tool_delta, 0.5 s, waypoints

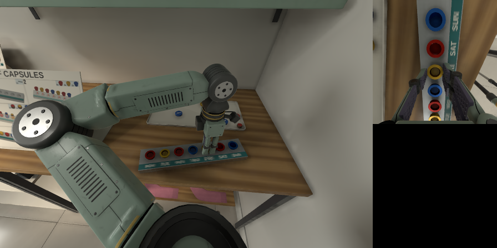R 76 397 295, 0 100 0, 14 0 -99, 34. Base. Head 6 45. Camera 1248, 0 70 71, 100 0 0

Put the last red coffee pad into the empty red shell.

R509494486500500498499
